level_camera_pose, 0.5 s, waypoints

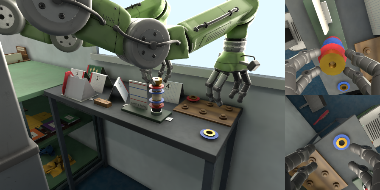R 258 249 556, 0 100 0, -95 0 -31, 58, tips 19 -37 147, 18 37 147, -18 37 147, -18 -37 147. L 48 232 713, 0 100 0, 83 0 56, 41, tips 19 29 147, 18 -28 147, -18 -28 147, -18 29 147. Base. Camera 384, -1 38 92, 100 3 0
R564562389500600500405500469058t500500500i500500500m500500500r500500500 L512558428500600500583500556041t500500500i500500500m500500500r500500500 B500500500

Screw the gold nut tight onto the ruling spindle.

L512558428500600500493500600041i500499500
